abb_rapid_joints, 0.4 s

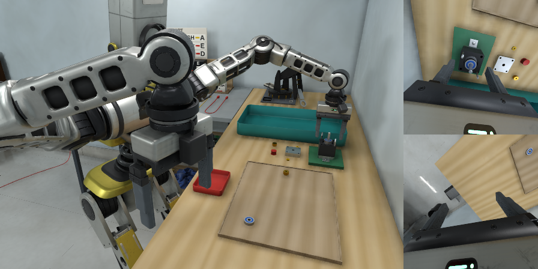R joints 125 44 -101 83 -67 107 -141, 462 -257 1099, 0 0 -100, 0 100 0, 110. L joints -40 120 13 71 123 -71 101, 431 543 902, -1 0 -100, -93 -36 1, 71. Torso joints 338. Base. Camera 732 -503 1369, -60 68 -42, 75 66 -3
T_ROB_R: MoveAbsJ [124.6,44.3,-100.6,82.6,-67.1,106.7,-140.6], vmax, fine, tool0;
T_ROB_R: g_MoveTo 110.0;
T_ROB_L: MoveAbsJ [-40.2,120.0,13.3,71.4,123.0,-71.1,100.9], vmax, fine, tool0;
T_ROB_L: g_MoveTo 70.9;
Set_torso [337.6];
Set_base [0.0,0.0,0.0];

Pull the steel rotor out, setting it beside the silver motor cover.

T_ROB_L: MoveAbsJ [-40.4,119.7,13.2,71.8,122.7,-70.3,101.1], vmax, fine, tool0;
